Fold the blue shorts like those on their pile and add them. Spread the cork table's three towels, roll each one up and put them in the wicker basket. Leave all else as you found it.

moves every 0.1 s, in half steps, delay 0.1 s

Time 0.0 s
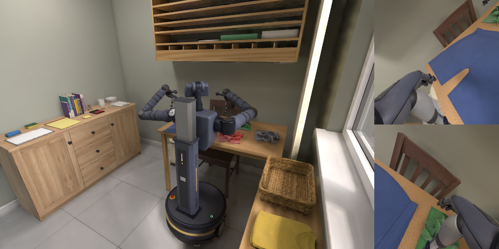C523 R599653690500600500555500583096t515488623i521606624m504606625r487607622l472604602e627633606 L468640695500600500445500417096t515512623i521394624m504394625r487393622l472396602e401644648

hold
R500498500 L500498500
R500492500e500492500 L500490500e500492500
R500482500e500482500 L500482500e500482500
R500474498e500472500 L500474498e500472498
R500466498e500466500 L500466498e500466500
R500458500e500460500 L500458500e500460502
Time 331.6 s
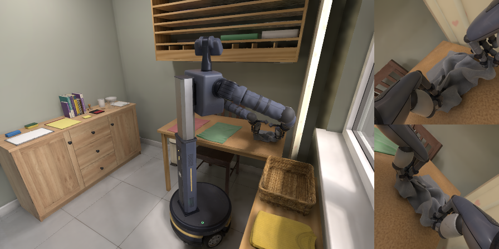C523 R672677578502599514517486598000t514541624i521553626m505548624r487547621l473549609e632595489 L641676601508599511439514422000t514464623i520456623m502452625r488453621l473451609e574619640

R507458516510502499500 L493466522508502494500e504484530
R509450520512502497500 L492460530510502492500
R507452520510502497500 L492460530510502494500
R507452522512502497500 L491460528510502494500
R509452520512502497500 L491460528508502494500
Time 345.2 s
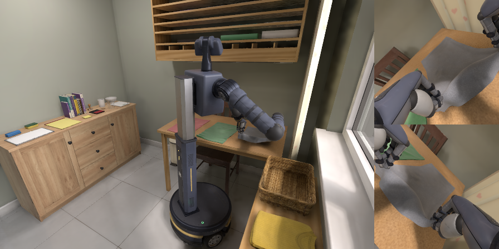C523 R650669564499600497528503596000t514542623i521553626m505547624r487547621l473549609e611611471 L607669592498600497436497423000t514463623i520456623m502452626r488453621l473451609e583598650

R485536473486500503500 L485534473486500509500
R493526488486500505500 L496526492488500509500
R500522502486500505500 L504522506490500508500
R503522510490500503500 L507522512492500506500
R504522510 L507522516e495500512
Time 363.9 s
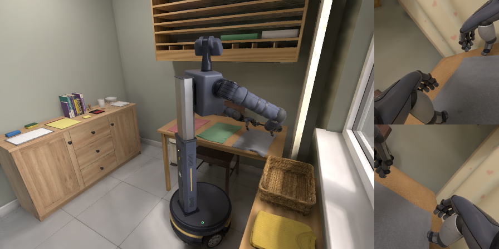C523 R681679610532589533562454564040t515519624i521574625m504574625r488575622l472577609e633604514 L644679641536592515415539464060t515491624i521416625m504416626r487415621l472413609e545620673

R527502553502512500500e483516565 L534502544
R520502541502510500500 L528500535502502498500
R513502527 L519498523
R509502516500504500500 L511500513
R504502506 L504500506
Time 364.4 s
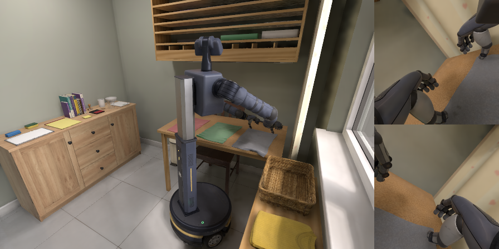C523 R688680623535588531567453557040t515519624i521574625m504574625r488575622l472577609e629607531 L653679652537591515415540466060t515491624i521416625m504416626r487415621l472413609e549616674

hold
hold
R500504500 L500504500
R500508500500500498500 L502508500
R498514500 L502514500
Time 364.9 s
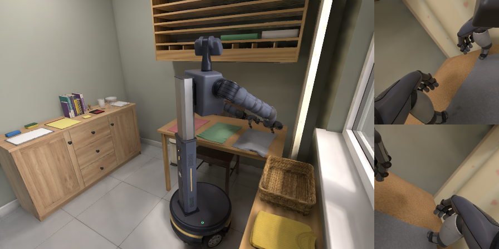C523 R689681624536588530568453557040t515519624i521574625m504574625r488575622l472577609e629608533 L654680653538591515415540466060t515491624i521416625m504416626r487415621l472413609e549616674

R498516498 L502516500
R500514500 L502514498
R500510500 L500510498
R500506502 L500506500
R502504506 L502502504
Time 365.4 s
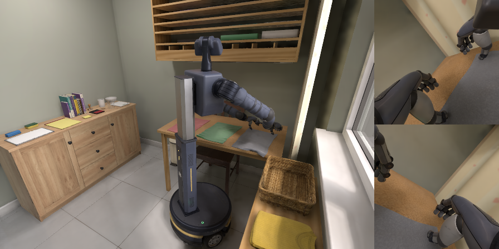C523 R689684624536588530568453557040t515520624i521574625m504574625r488575622l472577609e627610534 L654683653538591515415541466060t515490624i521416625m504416626r487415621l472413609e549618672

R505502514 L503502510
R507502520 L505502514
R509504524 L505502516
R509504528 L505502518
R510502530t502500500 L505502520t499500501
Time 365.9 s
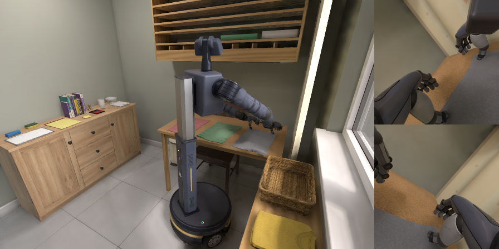C523 R691684628536588530568453557040t514519624i521574625m504574625r488575622l472577609e625610540 L655683655537591515415540466060t516491624i521416625m504416626r487415621l472413609e549617673

R509502528 L505502518
R509502526502500498500 L505502516
R507502522 L503502514t498500500
R505502516t502499500 L503504512
R503502510500500500500 L502504508t497500499
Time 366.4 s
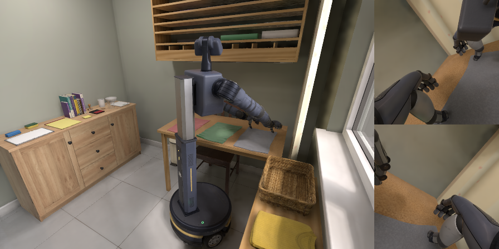C523 R693684634536588530567452557040t514519624i521574625m504574625r488575622l472577609e618611552 L656683659537592515415540466060t516491625i521416625m504416626r487415621l472413609e549617674

Rt503499500 L502502504
hold
Rt503500501
R498502502
R496504502t501503501i500496500m500496500r500496500l500496500 L500496502t499496500i500504500m500505499r500504500l500504500
R486506501t500504500i500498500m500498500r500494500l500494500e507516474 L502464502t500488500i500512500m500512499r500512500l500512500e499478520
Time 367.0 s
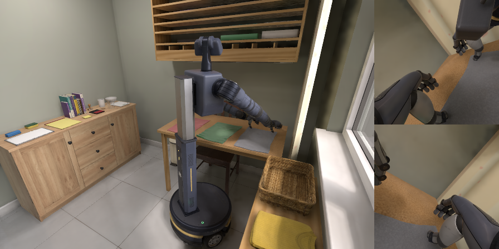C523 R693684635536588530567453557040t515519624i521574625m504574625r488575622l472577609e616611555 L656683660537591515415540466060t515491624i521416625m504416626r487415621l472413609e549617674

R488490497502500498500t501514497i500493499m500496499r500494500l500494500e515526441 L502434500t500488500i500512500m500512500r500512500e498466532
R489464487506502494500t502503500i500498500m500499500r500496500l500496500e526526417 L496448498t501498500i500501500m499500500r500506500l500505500e493474524
R487446479508502492500t501497500m500499500r500501500l500501500e531514408 L488480499t501489498i500505499m500502499r500505500l500504500
R475442475508502492500t500494501 L478494497t500498500i500504500m500503500r500503500
R469444476506502492500 L466494500500500502500t500497500
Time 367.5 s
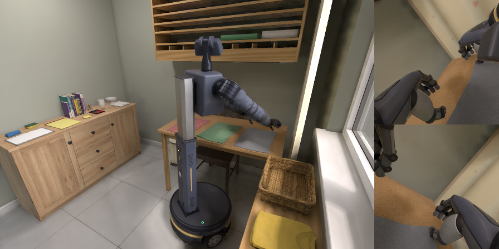C523 R690678633540586532566449555028t515527624i521570625m504571625r488568622l472570609e621615540 L655673660538591515415540466040t515480624i521425625m504424625r487427622l472425609e548611679

R471446477506502492500r500501500 L454494500498500502500t500500501i500500501m500500501
R475452481506502494500 L446494501498500504500t501487497i500506498m500502499
R481464485506502496500 L436492499498500504500t500500501i500501500m500501500e455484528
R490478491504502496500 L428488498498502504500t500503501i500499500e449480531
R496490496 L418488498498500506500e443480531
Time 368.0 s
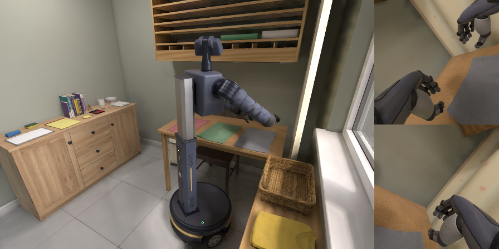C523 R684664628546581536564442550032t515524624i521570625m504571625r488571622l472572609e625615524 L642671660535592514414538465024t516470623i521433624m504429625r487429622l472427609e538609685

L414488500496500506500e439480529
L408488499496500506500e433476527
L404488499498500506500e431470526
L402486499498502506500
L400488497496502506500
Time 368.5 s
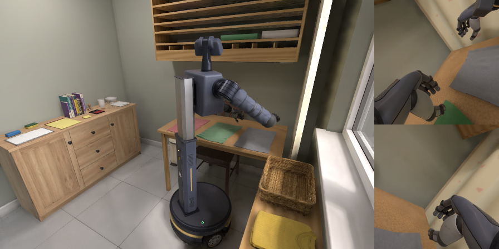C523 R683663627547581536563441550032t515524624i521570625m504571625r488571622l472572609e625616523 L618668660531594513413533465032t515476625i521430625m504429625r487429622l472427609e521603692

L402486499496500506500
L404486499498500508500
L406488499498500508500
L410490499496500506500
L418488498496500504500
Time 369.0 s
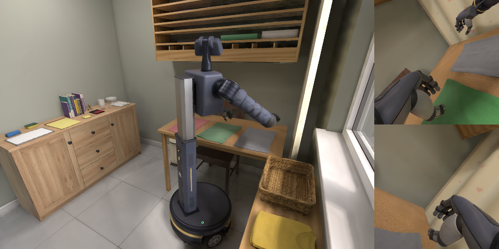C523 R683663627547581536563441550032t515524624i521570625m504571625r488571622l472572609e625616523 L591664659525596510410527465032t515476625i521430625m504429625r487429622l472427609e502592696

L424488498498500506500
L432492499
L442494499498500504500
L454494498498502504500
L464494500
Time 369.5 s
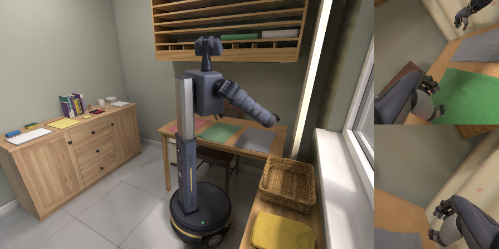C523 R683663627547581536563441550032t515524624i521570625m504571625r488571622l472572609e625616523 L570662659521597508410523464032t515476625i521430625m504429625r487429622l472427609e489580696

L474496499
L484498499
L492500500
hold
L500500500500500502500
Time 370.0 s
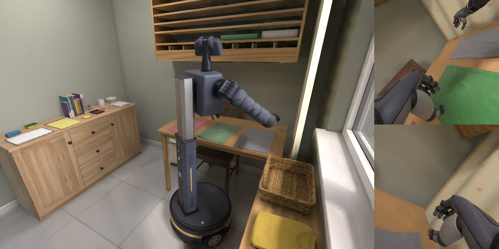C523 R683663627547581536563441550032t515524624i521570625m504571625r488571622l472572609e625616523 L564661658520598508409522465032t515476625i521430625m504429625r487429622l472427609e486575696

hold
hold
hold
R496500500500498500500
R490498503502496500500
R484498507504494500500
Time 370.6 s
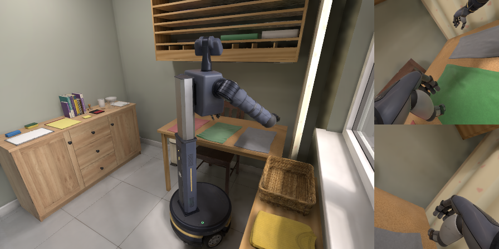C523 R682663627547580537563441550032t515524624i521570625m504571625r488571622l472572609e625616523 L564661658519598508409521465032t515476625i521430625m504429625r487429622l472427609e486575696

R475496511508490498500
R465494516510486497500
R455494516510482497500
R445492519512480497500
R435490519514476497500
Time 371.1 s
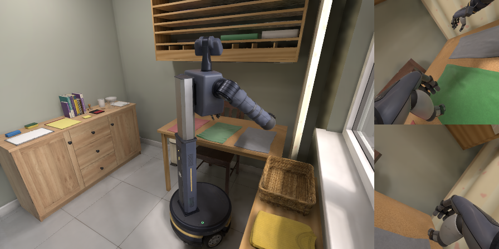C523 R673661632543576548555436553032t515524624i521570625m504571625r488571622l472572609e623618520 L564661658519598508409521465032t515476625i521430625m504429625r487429622l472427609e486575696

R425488518514472497500
R415488514514470497500
R404486511514468497500
R398486507514466497500
R390486502512464497500
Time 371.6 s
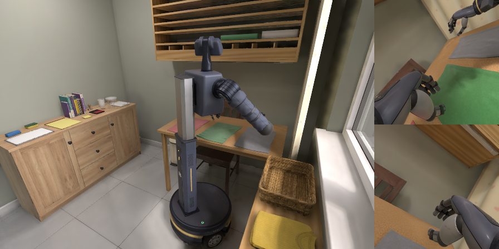C523 R650658636529568567538427557032t515524624i521570625m504571625r488571622l472572609e618624513 L564661658519598508409521465032t515476625i521430625m504429625r487429622l472427609e486575696

R386488494508462498500
R383488486506462498500
R383490480502464498500e466522462
R384496472498464496500e464520462
R390498467494466496500e460518462
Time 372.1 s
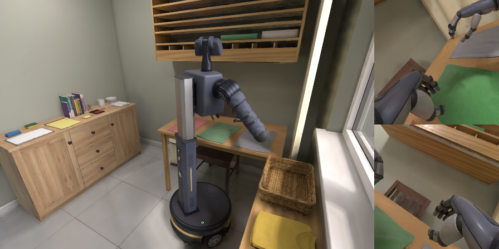C523 R617655633506564577516424563032t515524624i521570625m504571625r488571622l472572609e609631504 L564661658519598508409521465032t515476625i521430625m504429625r487429622l472427609e486575696

R396504461490470499500e460516462
R406506459486474497500e464512464
R420512456480480497500e464512466
R438518455474488499500e464510470
R456524452470496500500e463510472
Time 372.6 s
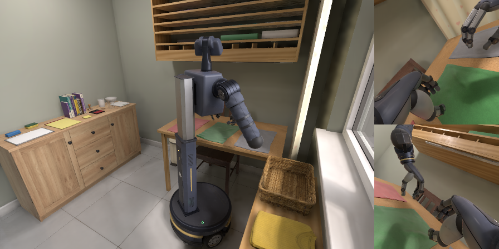C523 R592658622491574566498433574032t515524624i521570625m504571625r488571622l472572609e597636494 L564661658519598508409521465032t515476625i521430625m504429625r487429622l472427609e486575696

R474526451468506500500e461508474
R491526450466514502500e461508476
R505524450466522502500e461506478
R519520447466532502500e461506480
R531516446470538502500e461504482
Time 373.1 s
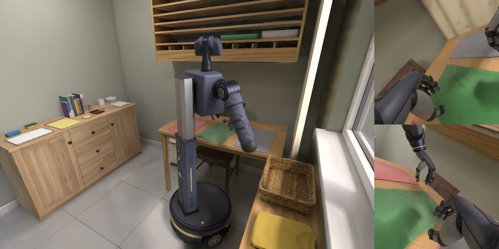C523 R588665607496591542509459591032t515524624i521570625m504571625r488571622l472572609e586638486 L564661658519598508409521465032t515476625i521430625m504429625r487429622l472427609e486575696

R537510444474542499500e463504484
R541504444478546499500e465504486
R543500444482548499500e467502488
R543494444486548497500e471500489
R541490446488544497500e473500489
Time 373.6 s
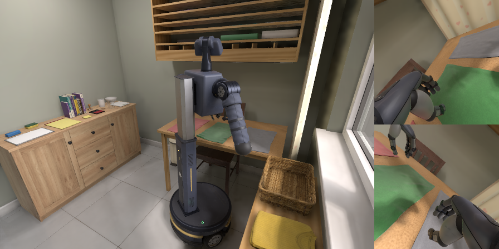C523 R600667591508598520547478586032t515524624i521570625m504571625r488571622l472572609e577639481 L564661658519598508409521465032t515476625i521430625m504429625r487429622l472427609e486575696

R536490450492540496500e476500493
R530488456494536496500e480500493
R524488463496532496500e484500495
R518490469498526496500e486502497
R513494477498518498500e490502499
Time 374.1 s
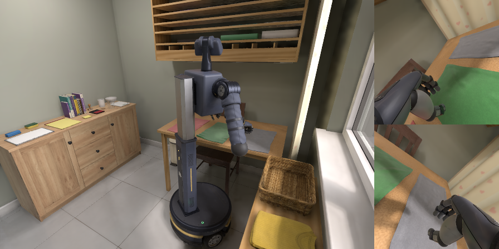C523 R608664578516598511573481565032t515524624i521570625m504571625r488571622l472572609e571638478 L564661658519598508409521465032t515476625i521430625m504429625r487429622l472427609e486575696

R509496486498512498500e494500500
Re498500500
R500500500500500500500
hold
R500498500
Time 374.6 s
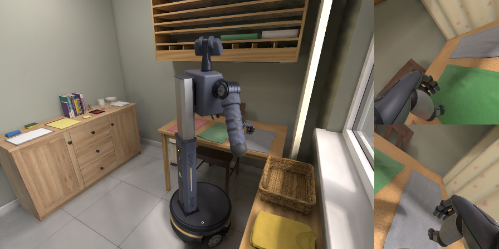C523 R610663575518598509578481560032t515524624i521570625m504571625r488571622l472572609e569638478 L564661658519598508409521465032t515476625i521430625m504429625r487429622l472427609e486575696

hold
B499500504
B494500515
R500500500 B487500530
R496498500 B480499543
L492498498 B475499554
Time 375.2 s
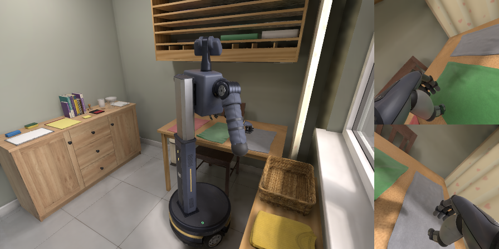C523 R608663578517598509575481564032t515524624i521570625m504571625r488571622l472572609e571638479 L558661659519598509410520460032t515476625i521430625m504429625r487429622l472427609e477575693

B472498562
R498500500 B470498568
L500500500500498500500 B468498571
B468498570
B469498568
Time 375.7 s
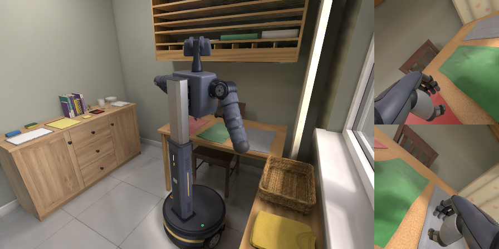C523 R587663591515598513557481580032t515524624i521570625m504571625r488571622l472572609e575638486 L519661657516598513423521440032t515476625i521430625m504429625r487429622l472427609e433575671

B472498561
B477499552
L504500502 B482499540
L506500502 B488499527
R504500500 B494500513
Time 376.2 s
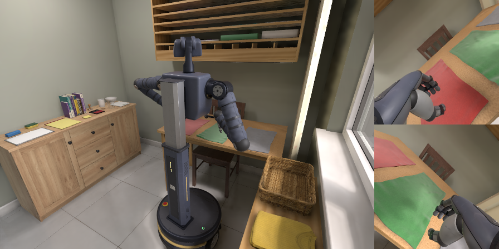C523 R566663597512598516539480590032t515524624i521570625m504571625r488571622l472572609e578638492 L486661647513598516438521425032t515476625i521430625m504429625r487429622l472427609e400575642

R504500500 L504500502500502500500
hold
hold
hold
hold
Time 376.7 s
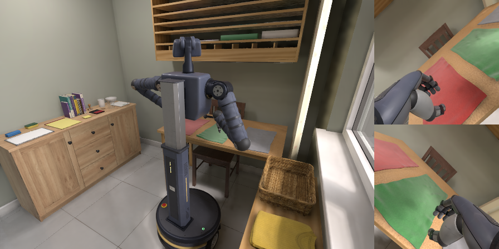C523 R565663597511598516537481591032t515524624i521570625m504571625r488571622l472572609e578638492 L483661646513598517439521424032t515476625i521430625m504429625r487429622l472427609e397575639

R500502500 L504502498 B500500500
R502504500 L512504495
R502508500498500502500 L520508491498502502500
R502512500 L527514487498504502500
R502516502496500502500 L537518482496506502500
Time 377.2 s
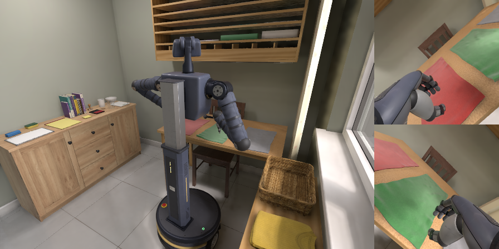C523 R565664597511598516537481591032t515524624i521570625m504571625r488571622l472572609e578638492 L485662645513598516438520424032t515476625i521430625m504429625r487429622l472427609e398578640

R502520502494502502500 L545522480496506504500
R502522504496502504500 L553524477496506506500
R502524502496500504500 L559528473494506504500
R504526500494500504500 L563528471494506504500
R504526502494500504500 L565530471496508506500
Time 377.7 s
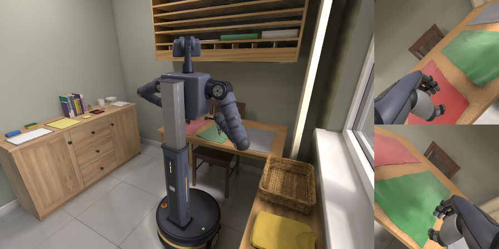C523 R565669597508599512538486591032t515524624i521570625m504571625r488571622l472572609e578638493 L498668639510599511434515427032t515476625i521430625m504429625r487429622l472427609e407594644

R502528502494502504500 L567530471494508506500e567564513
R502528502494502504500 L567530471494508504500e569558511
R504528502494500504500 L565530471494508504500e566552507
R504526502496500504500 L561528471494506504500e564546501
R504522502496500502500 L555524475496506504500e558540499
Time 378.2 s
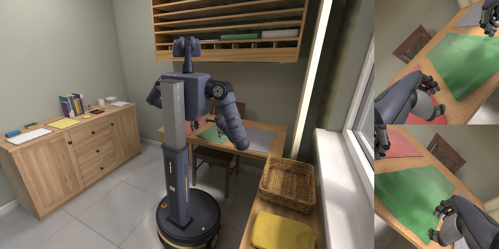C523 R566677598504600506539493592032t515524624i521570625m504571625r488571622l472572609e578639495 L516676631505600506428508431032t515476625i521430625m504429625r487429622l472427609e424611646

R502520502496500502500 L547522478496506504500e552534497
R500516502496502502500 L539520482496504502500e542526498
R500514502496502502500 L533514486498504502500e534518496
R500510500 L523510489e524512497
R500504500 L514506493498502500500
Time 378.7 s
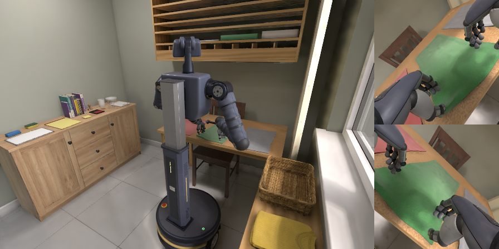C523 R567682598502600503540497592032t515524624i521570625m504571625r488571622l472572609e578640496 L528682625502600502424503435032t515476625i521430625m504429625r487429622l472427609e438619646

R500502500
hold
R500500500 L500500500
hold
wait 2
R500508500 L500508500
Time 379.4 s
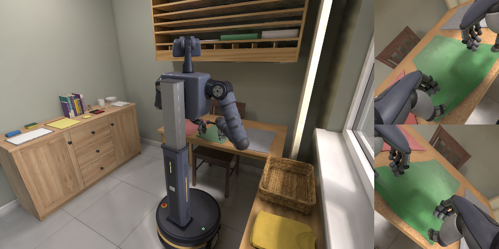C523 R567683598501600502540497592032t515524624i521570625m504571625r488571622l472572609e578639496 L530683624502600501424502435032t515476625i521430625m504429625r487429622l472427609e440620646

R500516500 L500516500
R500518500 L500518500
R500516500 L500516500
R500510500 L500510500
hold
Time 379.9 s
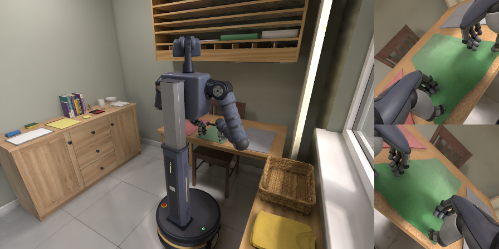C523 R567687598501600502540497592032t515524624i521570625m504571625r488571622l472572609e577640496 L530687624502600501424502435032t515476625i521430625m504429625r487429622l472427609e440621645

hold
R500502500t500503500i500496500m500496500r500496500l500496500 Lt500495500i500504500m500504500r500504500l500504500
Rt500504500m500495500r500495500l500495500 Lt500494500m500505500r500505500l500505500
Ri500495500m500495500r500495500l500495500 Li500505500m500505500r500505500l500505500
R500502500t500504500i500495500m500495500r500495500l500494500 Lt500493499i500505500m500505500r500505500l500506500
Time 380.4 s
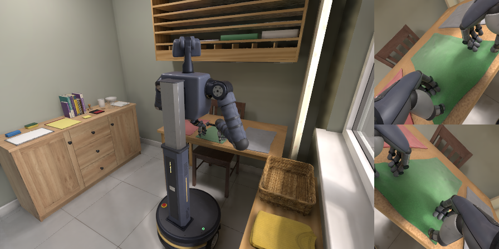C523 R567687598501600502540497592027t515525624i521567625m504567625r488567622l472568609e577640496 L530687624502600501424502435027t515474625i521433625m504433626r487433622l472431609e440621644

Rt500504500i500495500m500495500r500495500l500494500 Lt500493499i500505500m500506500r500505500l500506500
Rt500505500i500495500m500495500r500495500l501494500 Li500505500m500506500r500505500l500506500
Rt500505500i500495500m500495500r500495500l501494500 Lt500495500i500505500m500506500r500505500l501506500
Rt500506500i500494500m500494500r500495500l500494500 Lt500495500i500506500m500506500r500505500l501506500
Rt500507500i500494500m500494500r500495500l500495500 Lt500495500i500506500m500506499r500505500l500506500
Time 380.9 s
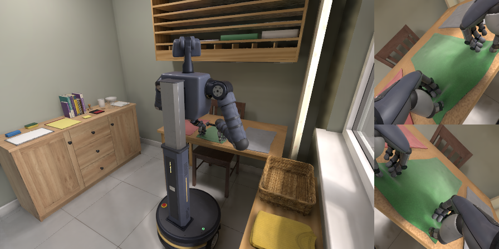C523 R566687598501600502540497592017t515528625i521560626m504560626r488559622l473559609e577640496 L530687624502600501424503435014t515468625i521440626m504440626r487441622l472441610e440621644

Rt500507499i500493499m500494499r500495500l500494500 Lt501494500i500506500m500507499r500505500l500506500
Rt500508499i500493499m500493499r500495500l500494500 Lt501494499i500507499m500506499r500505500l500506500
Rt500508499i500493499m500493499r500494500l500494500 Lt500493499i500507499m500506500r500506500l500506500
Rt500505499r500494500 Lt500493499i500507499m500505500r500506500
Rt500502499i500493498m500494499r500495500 Lt500495500i500507499m500506500r500505500
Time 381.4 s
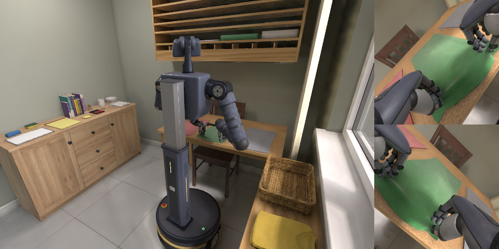C523 R567687598501600503540497592005t515533625i521553626m504553626r487551622l472550610e577640496 L530687624502600501424503435002t515464625i521446626m504448626r487449622l472450610e440621644

Rt501506499i500496499m500498499 L498504500t501494499i500504499m500502499
Rt501511497i499495498m500498498 Lt501488497i499507498m501504498
Rt501516496i499493497m501497498 Lt501483494i499510496m501505497
Rt502517495i499492497 L498504500t501483494m501506497
hold
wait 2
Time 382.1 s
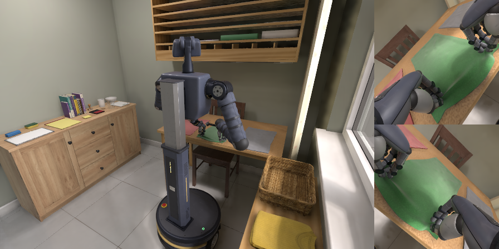C523 R566687598501600503540497592001t515536625i521552626m505550625r487547622l472549610e577640496 L530687624502600502424503435000t515463625i522448626m504449626r487453622l472451610e440621644

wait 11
R502496502 L500498502
R504490504 L500490502
R504486504 L502486504
R502484504m500498499 L502484504
R502484504 L502484504
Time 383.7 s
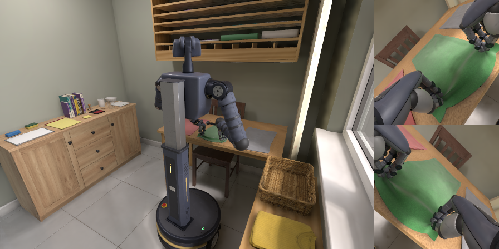C523 R567684599501600502540497592000t515542623i521550625m505549625r487547622l472549610e578640496 L530685625502600501424502435000t515463625i522448626m504449626r487453622l472451610e439621645

R502486504t501508497 L502486502
R502492502 L502490502
hold
Rr500504500l500504500
hold
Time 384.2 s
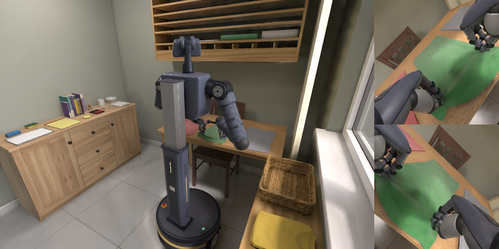C523 R567682599501600502540497592000t514542623i521550625m505549625r487547622l472549610e578640497 L531682625502600501424503435000t515463625i522448626m504449626r487453622l472451610e440620646

hold
Rt501500500i500498499m499500500
Rt501498501i500501500m499503501r500503500l500503500
R498500498t500488501i501514502m500511501r500508500l498511501
R498502498t500477501i501520501m499522502r500519501l499521501
